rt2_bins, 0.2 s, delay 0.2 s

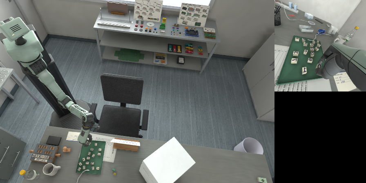R 636 53 56, 17 7 -98, 38 -93 0, 7, tips 20 37 148, 21 73 150, 8 52 79, -13 49 71. Base. Camera 1165 103 1500, -43 35 -84, 57 82 5

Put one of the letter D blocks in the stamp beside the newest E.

0 120 94 150 128 127 139 255 128 128 128 128 128 128 128 128 128 128 128 128 128 128 128
